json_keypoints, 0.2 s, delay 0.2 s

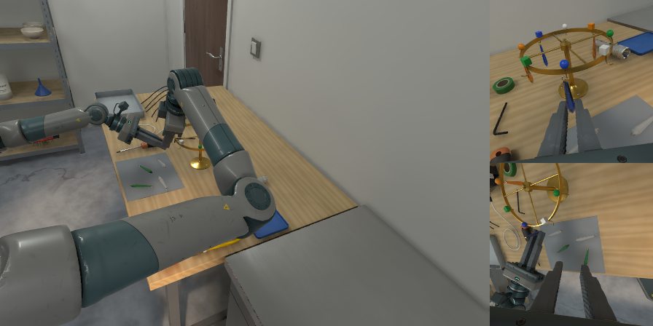R 608 113 228, 9 49 -87, -61 -66 -44, 30. L 716 284 78, 66 -56 -50, -66 -75 -1, 13. Base. Camera 139 -559 726, 65 49 -58, 65 -75 10
{"right": {"points": [596.9, 53.9, 332.1, 623.0, 129.4, 239.1, 592.4, 96.6, 217.3]}, "left": {"points": [637.3, 352.0, 138.7, 705.2, 271.8, 78.3, 726.9, 296.8, 78.7]}, "base": [0.0, 0.0, 0.000]}

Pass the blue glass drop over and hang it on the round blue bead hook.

{"right": {"points": [597.3, 54.2, 331.8, 623.3, 129.9, 238.9, 592.6, 97.1, 217.1]}, "left": {"points": [640.0, 349.6, 130.2, 708.7, 270.3, 69.8, 729.4, 294.3, 70.3]}}
